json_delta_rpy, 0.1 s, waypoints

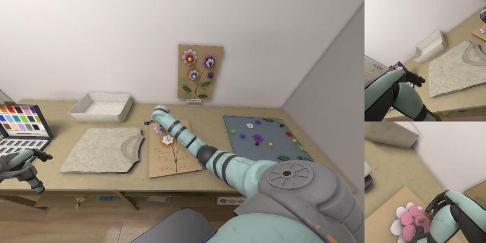R 624 -210 45, 0 0 -100, 93 -38 0, 20, tips 14 16 90, 14 60 91, 5 37 62. L 420 207 253, 0 0 -100, -100 0 0, 81, tips 13 10 103, 18 -89 104, 3 -90 105. Base. Head -30 40. Camera 115 -42 607, 60 -38 -70, -50 -87 5

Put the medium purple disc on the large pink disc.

{"right": {"position": {"x": -5.2, "y": -7.5, "z": 35.6}, "rotation": {"roll": 0.0, "pitch": 0.0, "yaw": 0.5}, "grip": 0.18, "thumb": {"thumb_x": -0.3, "thumb_y": 1.9, "thumb_z": 0.1}, "index": {"index_x": 0.5, "index_y": -2.6, "index_z": -0.1}, "middle": {"middle_x": 0.0, "middle_y": -0.1, "middle_z": -1.2}}, "left": {"position": {"x": -0.1, "y": 0.0, "z": 0.1}, "rotation": {"roll": 0.0, "pitch": -0.1, "yaw": 0.0}}, "base": {"forward": 0.3, "left": 0.9, "turn_left": 0.0}, "head": {"pan": 0.2, "tilt": 0.0}}
